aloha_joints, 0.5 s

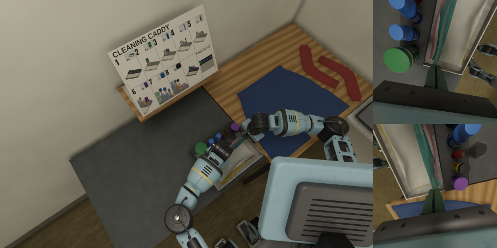R joints 97 51 -76 105 75 -90 -37, 509 -262 130, 8 0 -100, 100 0 8, 2. L joints 106 4 -88 80 77 -89 -13, 508 -45 131, 7 0 -100, -100 -1 -7, 2. Torso joints 417. Base. Camera 374 230 1210, 32 -24 -92, -60 -80 0
[1.854, 0.069, -1.541, 1.394, 1.343, -1.547, -0.235, 0.02, 1.685, 0.883, -1.322, 1.839, 1.305, -1.565, -0.649, 0.02, 0.417, 0.000, 0.000, 0.000]

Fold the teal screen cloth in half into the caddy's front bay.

[1.834, 0.110, -1.615, 1.587, 1.182, -1.493, -0.060, 0.00, 1.610, 0.968, -1.344, 2.022, 1.132, -1.459, -0.536, 0.00, 0.417, 0.000, 0.000, 0.000]
